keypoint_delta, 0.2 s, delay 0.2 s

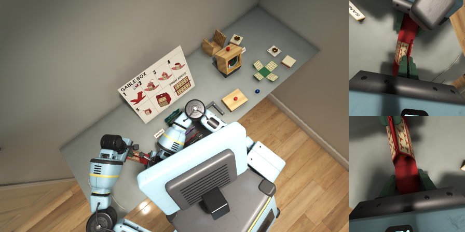R -213 987 33, -48 87 13, 26 0 97, 59. L -290 905 59, 14 97 -20, -26 -16 -95, 3. Base. Camera 1807, -5 95 29, 100 6 0

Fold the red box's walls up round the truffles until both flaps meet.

R500500500501500504499500496 L506510523490486462487491452 B500500500
